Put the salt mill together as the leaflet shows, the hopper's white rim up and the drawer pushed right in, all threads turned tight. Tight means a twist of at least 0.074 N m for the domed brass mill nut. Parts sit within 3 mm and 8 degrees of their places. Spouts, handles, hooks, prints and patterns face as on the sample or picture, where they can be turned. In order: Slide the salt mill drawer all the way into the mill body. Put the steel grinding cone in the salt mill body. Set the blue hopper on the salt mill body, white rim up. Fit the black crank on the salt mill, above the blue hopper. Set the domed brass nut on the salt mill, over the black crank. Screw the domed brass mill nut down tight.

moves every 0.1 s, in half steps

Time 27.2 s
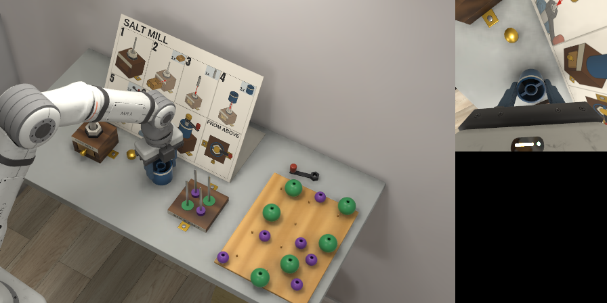C553 R462891521499600500581501559055e410776469

hold
R493490504500498500504
R486478509500496500500
R476462515500484500500
R467448519500468500500
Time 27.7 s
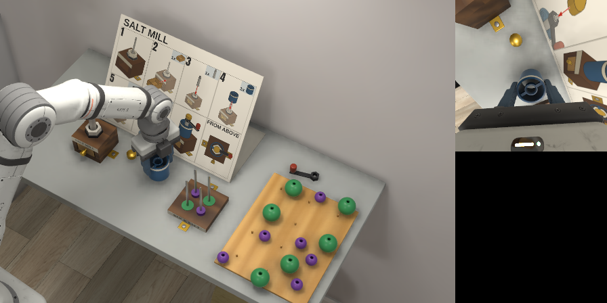C553 R460887523499600500578501563055e407775468

R458432524500452500500
R447418527500440500500
R444410530500434500500
R440406531498432501500
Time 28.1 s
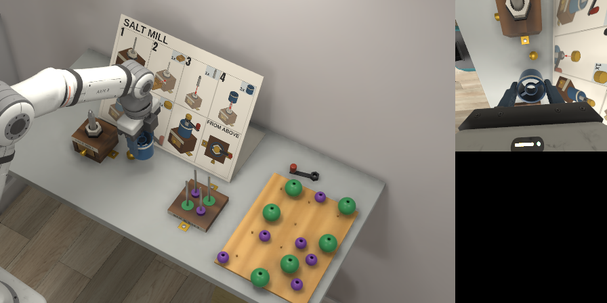C553 R450871528500600500546500589055e398769464

R438408532498430501500
R434412533500430500500
R428420535500430500500
R422430538500432500500
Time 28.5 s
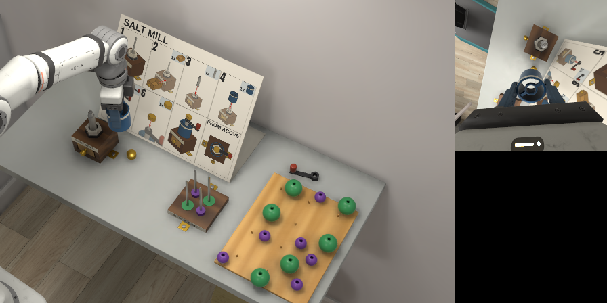C553 R436853535500600499497501600055e389766461

R418458541498434501500
R420490542498438501500
R443532531500452500500
R467558517501468502500
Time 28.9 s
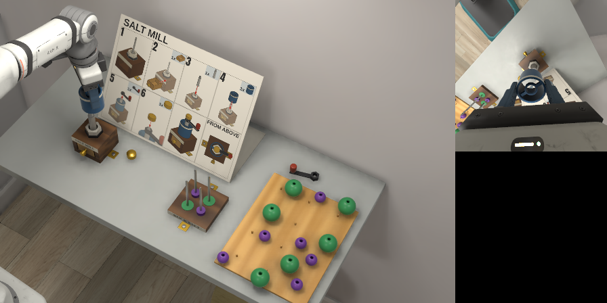C553 R421850544500600499456501590055e384765463

R488556504
R497538503500496500500
R498518501
hold
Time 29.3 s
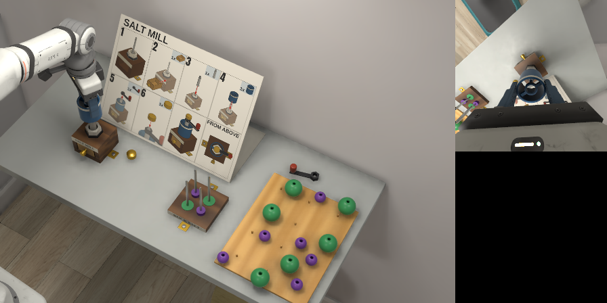C553 R419859544500600499450501586055e385766466

hold
R502500499
hold
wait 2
R500512500501500502500
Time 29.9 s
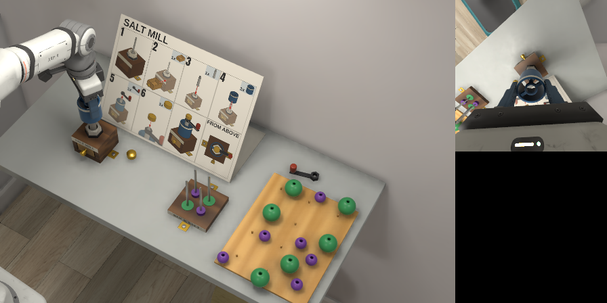C553 R419859544500600499450501587055e385766466

R500526500
R500540500
R500544500
R499540498
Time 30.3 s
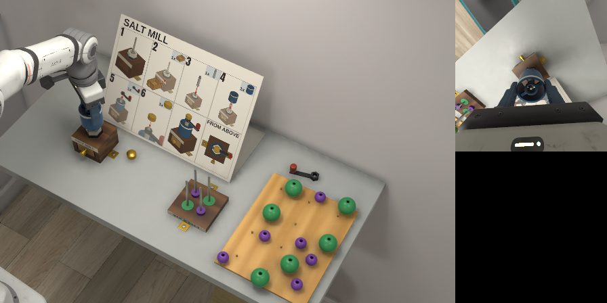C553 R419865544499600499450500587055e386768468

R499534498
R499530498
R500528500
R500522500
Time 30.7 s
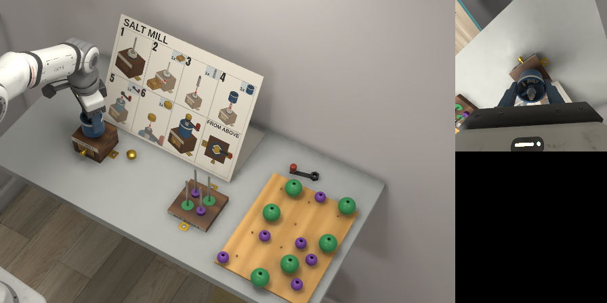C553 R419874544499600499450500587055e387769470

R500518500
R500510500
hold
hold
R500502500500500500512
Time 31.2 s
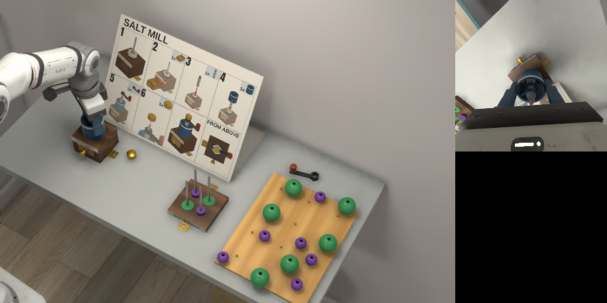C553 R419876544499600499450500587055e388770471

hold
hold
hold
hold
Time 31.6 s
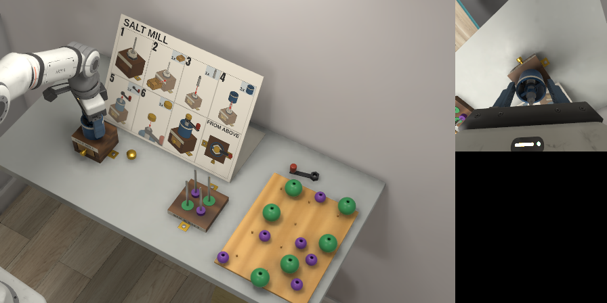C553 R419876544499600499450500587067e388770471

hold
hold
R499484498
R499468498
R500440500
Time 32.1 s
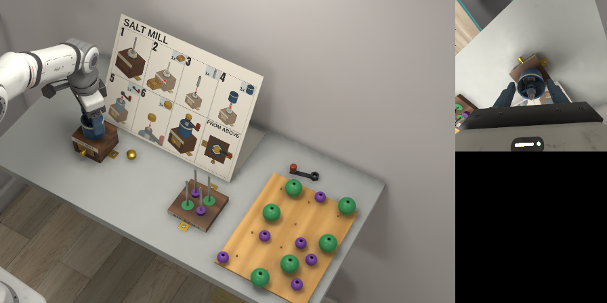C553 R419872544499600499450500587067e387769470

R506420498500502500500
R526408491500504500500
R550412482500506497471
R578432472500506497500
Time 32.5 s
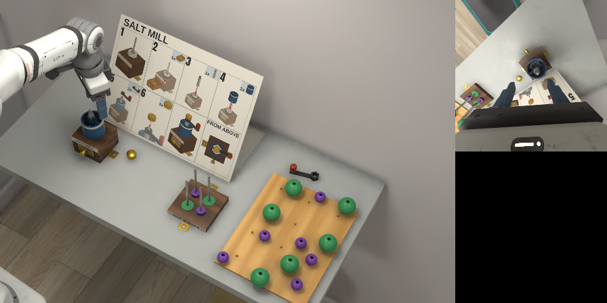C553 R426854542500600500453500588067e386766464

R596454466500506497500
R607474464500506497500
R609484463502506496500
R611486461502506496500
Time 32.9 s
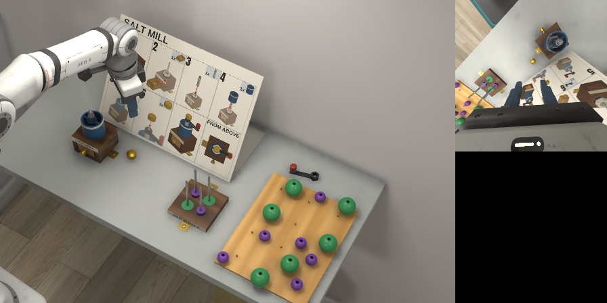C553 R448848534502600501456500590038e392766461

R612484460502506496500
R611486461502506496500
R609490463499506496500
R611496461499506496500
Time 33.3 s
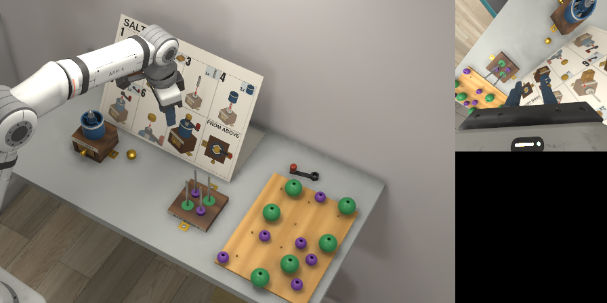C553 R468846527504600502460500592038e402769461

R611506461502506496500
R608516461502508496500
R606526462502508496500
R604538467499506496500
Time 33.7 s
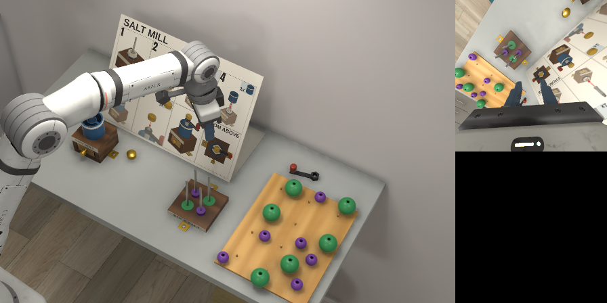C553 R494850518506600503465500594038e414776462

R603544465501506494500
R600548465502506496500
R599550466502506496500
R599550466502506496500
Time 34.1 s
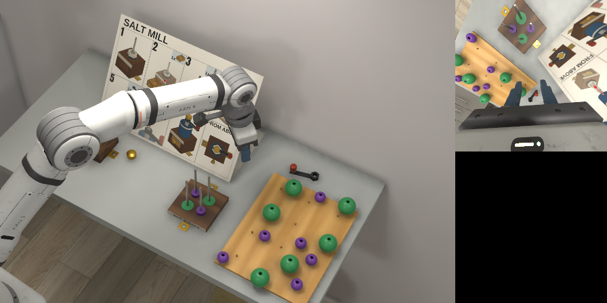C553 R515860511509600503469500595038e428786463

R599550466501506494500
R600550465501506494500
R599550466500506497500
R591550469500506497500
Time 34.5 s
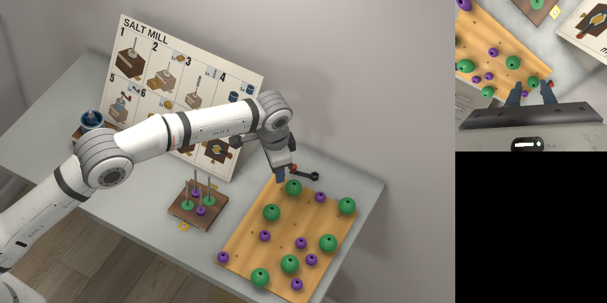C553 R535870504511599503473500596038e443801463

R578548472502506496500
R552538481
R530526489500502497500
R513512497
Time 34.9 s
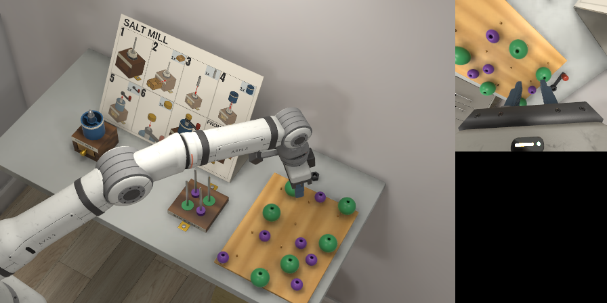C553 R545878501513599503476500597038e452814463

R504506499
hold
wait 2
R500500500
hold
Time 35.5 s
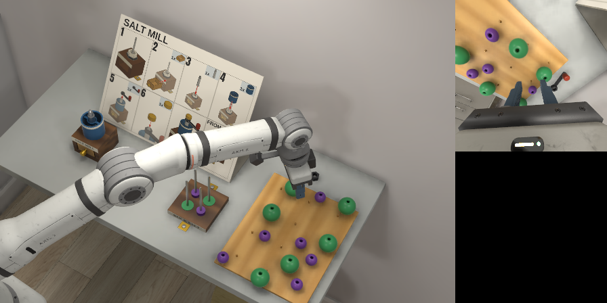C553 R546878500513599503476500597038e452815463

B506500500
B516500500
B527500501
B534500501
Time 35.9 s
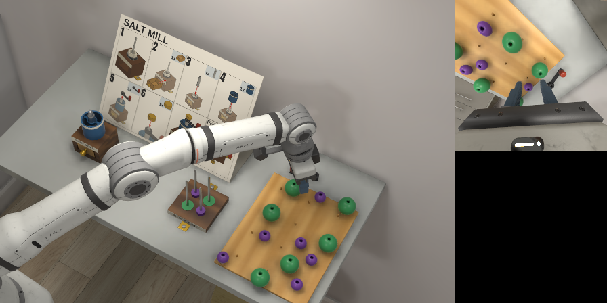C553 R549878505513599503476500597038e456815468

B538500501
B538500502
B535500502
B527500502
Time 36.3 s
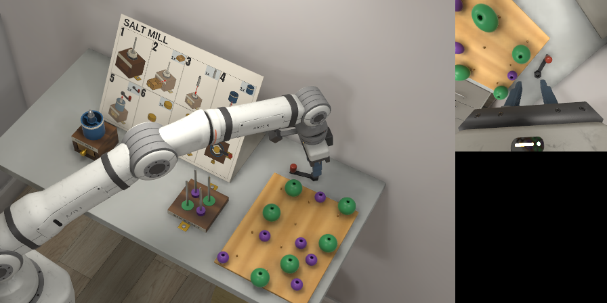C553 R558878518513599503476500597038e464815481

B517500502
hold
hold
hold
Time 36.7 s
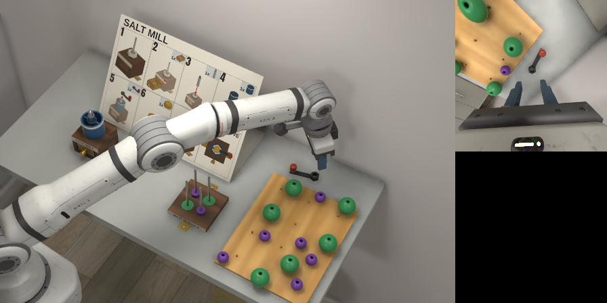C553 R560878522513599503476500597038e466815484

R501510502 B500500500
R503524503
R504542507
R505556509502500499500
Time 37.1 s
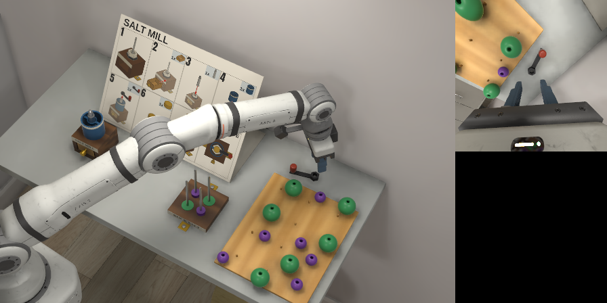C553 R560882522513599503476500597038e467817485

R505564509
R504556505
R503542503
R501528502502500499462
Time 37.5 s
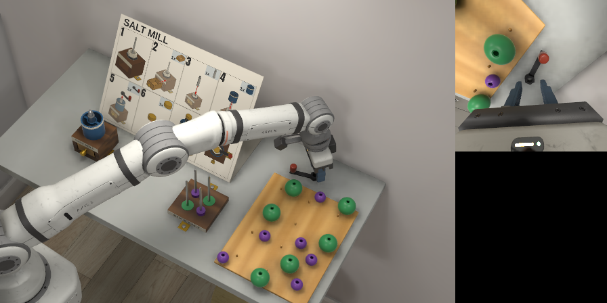C553 R561894524513599504476500597038e469821486

R500514500
R499506498
hold
hold
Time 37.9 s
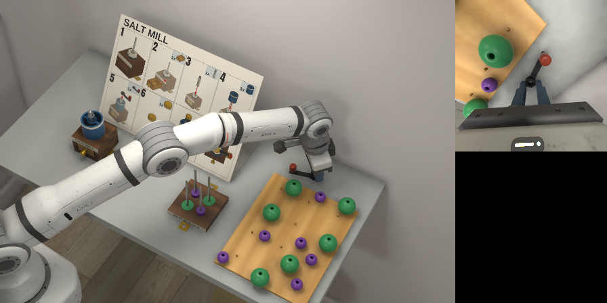C553 R561896524514599504476499597020e469821486

hold
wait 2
R496488501500498500500
R490474500500496500500
R483452501500486500500
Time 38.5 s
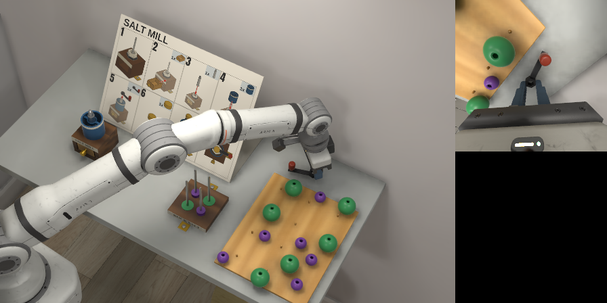C553 R560893524514599505473499596019e468819485

R476438502498472501500
R468418502498458501500
R463404505498450501500
R458394503500446500500
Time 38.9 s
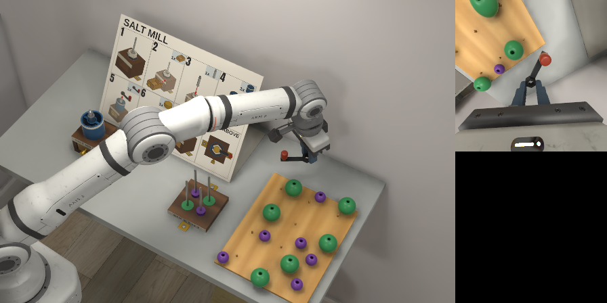C553 R553875525512599508445500584019e462808484

R456394503500444500500
R447398505500444503500
R439406508498444501500
R422422512498444501500
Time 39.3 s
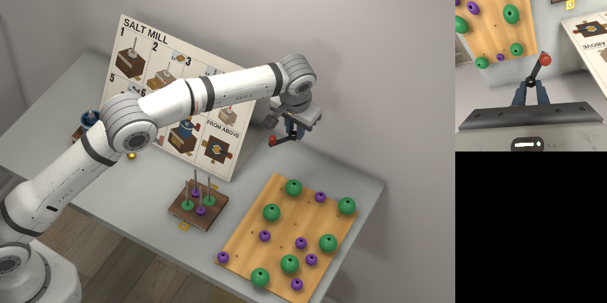C553 R544857526508599512419499559019e454795481

R408436513500446500500
R395456514498446501500
R392472516498444501500
R389484516498444501500
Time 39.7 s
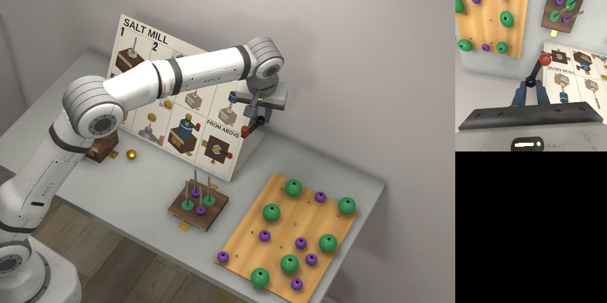C553 R520847529502599514402500518019e439780478

R387486517500444503500
R385486517500444503500
R387486517500444500500
R387490517500444500500
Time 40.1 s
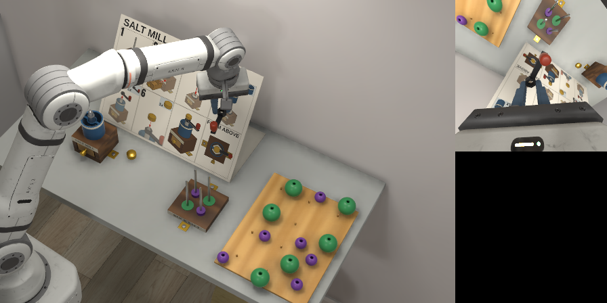C553 R499845532497599514402500483019e424770475

R386492515498444501500
R387498517498446501500
R387504517500446500500
R387510517501444502500
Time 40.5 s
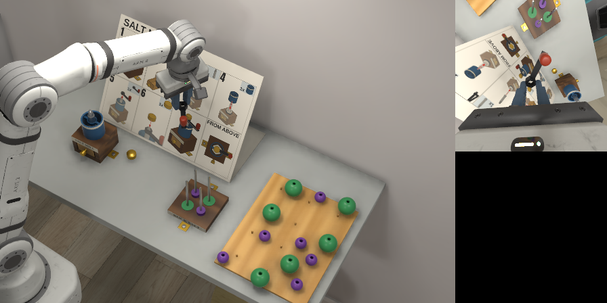C553 R473845536492599511419500441019e410764472

R388514514500444503500
R389518516498444501500
R389520516500444500500
R389522516500446500500
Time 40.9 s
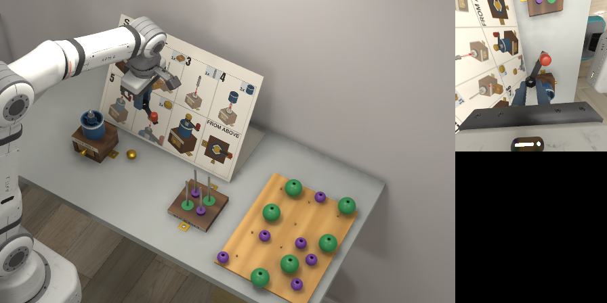C553 R449849540488599506449499414019e400761469

R389522516501446502500
R392522516501446502500
R396522515500446500500
R409522512500454500500
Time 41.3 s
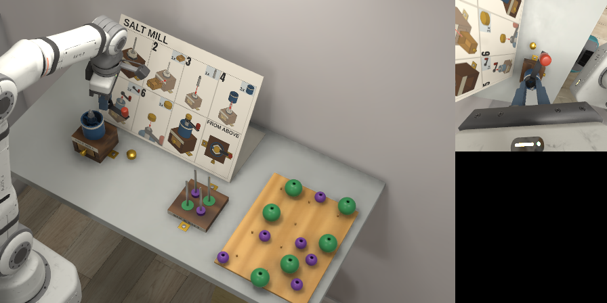C553 R430853542487599502481500402019e393760467

R428522510498464501500
R454522507500478503500
R473518504501488502500
R487512503
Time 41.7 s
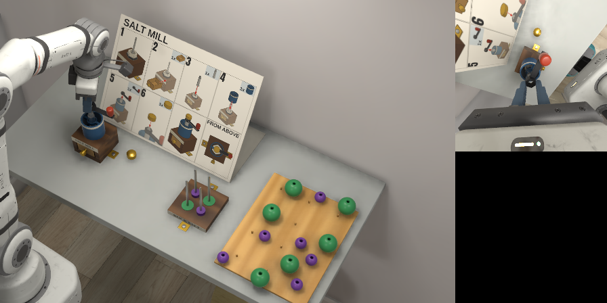C553 R418858544486599500500500400019e391760468

hold
hold
hold
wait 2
R499500498
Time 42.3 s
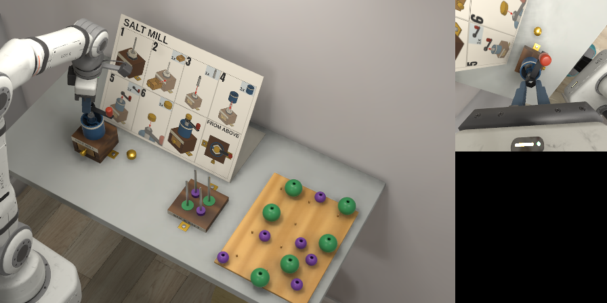C553 R418858544486599500500500400019e391760468

hold
hold
hold
R498506501498500501500
R496514501497500503500
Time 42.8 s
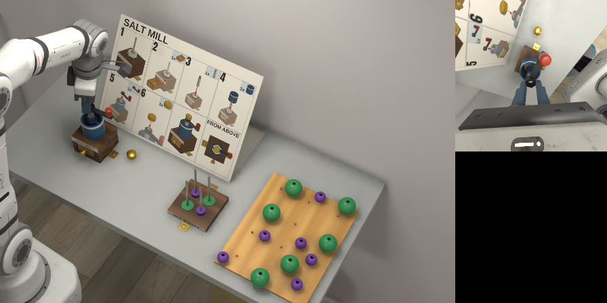C553 R418858544485599499500499400019e391760468

R498518501
R500518500
R500518500
R500520500
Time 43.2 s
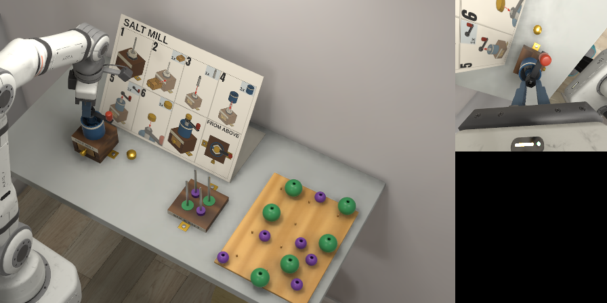C553 R417862544484599499500499400019e392760470

R500518500
R500512500
hold
hold
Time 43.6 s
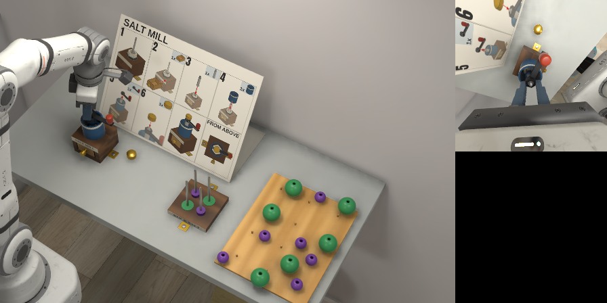C553 R417865544485599498500498400019e393761472

R500502500498500501513
hold
R500502500500500500500
hold
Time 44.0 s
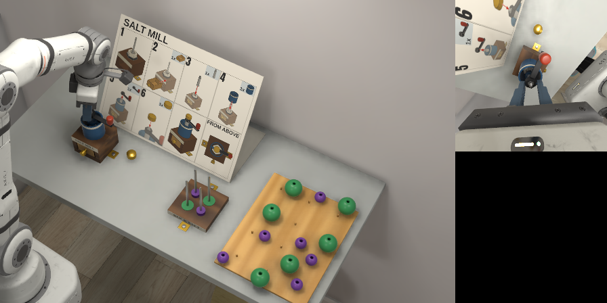C553 R417865544484599498500498400029e393761472

hold
hold
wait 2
R499486498500500500510
R502472499
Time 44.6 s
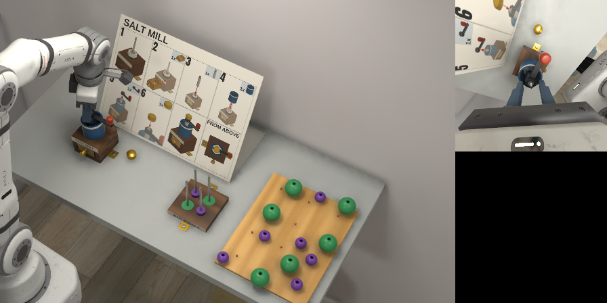C553 R417864544484599498500498400032e393761471

R513454494501506504500
R530444489501512507500
R557444482500516510500
R579458474502518512500
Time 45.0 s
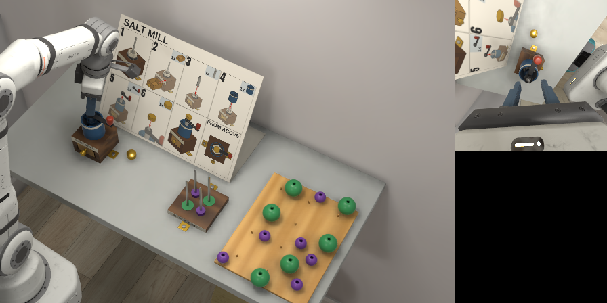C553 R423854542480598500493499400042e393760467

R591490469501522514500
R587520470503522513500
R562558481503522513500
R535588492502520512500
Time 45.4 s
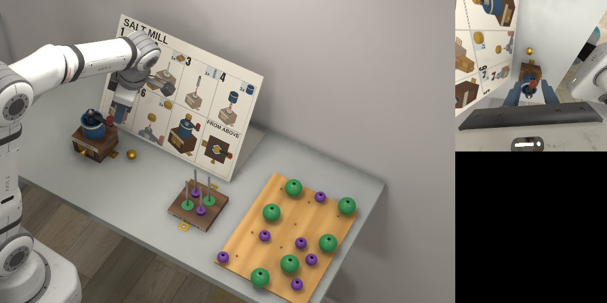C553 R440857537471595506477499403042e401762470

R514606499502514509500
R504608499501510504500
R500598500
R498586501
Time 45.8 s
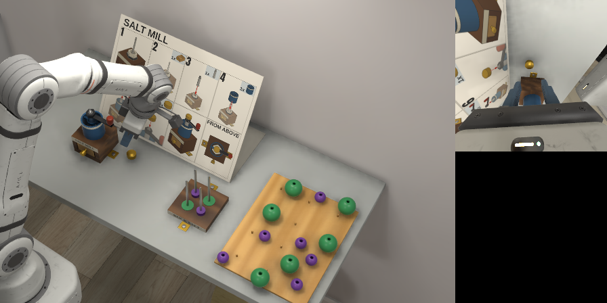C553 R442878536467594509470499405042e411766478

R500562500502500499500
R499536498
R500516500
hold
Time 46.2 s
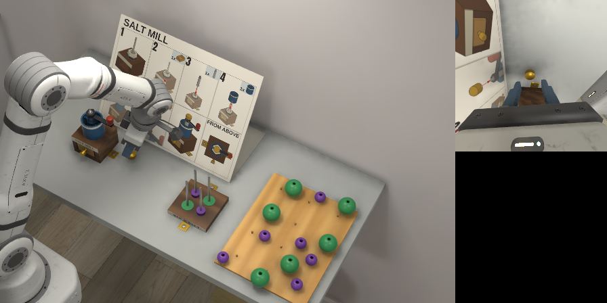C553 R442888536467594510470499405042e414769482

R500502500
hold
hold
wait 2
R500506500
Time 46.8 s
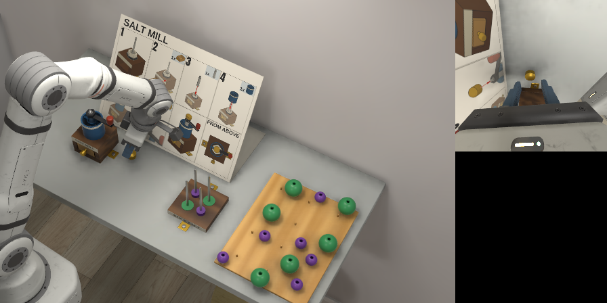C553 R442888536467594510470499405042e414769482

R500514500500498500500
R501526502
R500532503500498503500
R498530501
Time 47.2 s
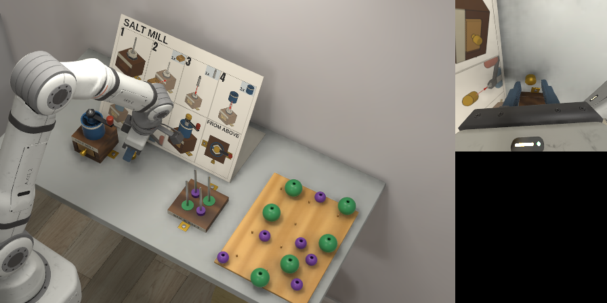C553 R442893537466594509471499404042e417771485

R500520500
hold
hold
R500500500500500497460
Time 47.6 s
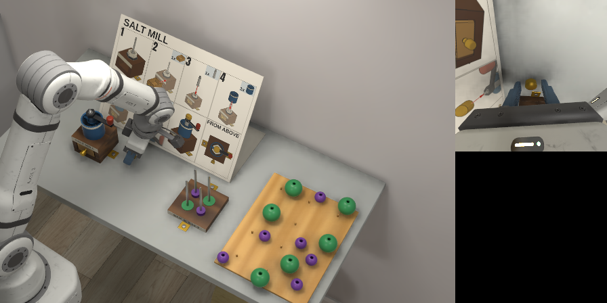C553 R442895537466594509471499404042e418772486

R500500500502500499460
R500500500500500500460
R500500500500500500460
R500500500
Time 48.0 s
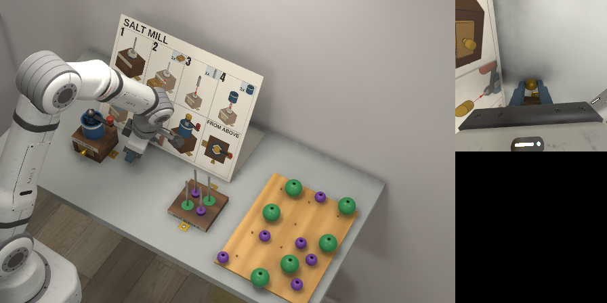C553 R442896537466594509471499404025e418772486

R500500500
hold
hold
hold
R500488500500498500500
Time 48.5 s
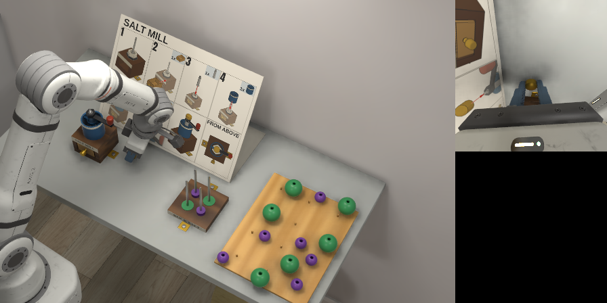C553 R442895537467594510471499404024e418772486

R500470503500496500500
R497448513500486500500
R496436527498474501500
R495428548498466501500
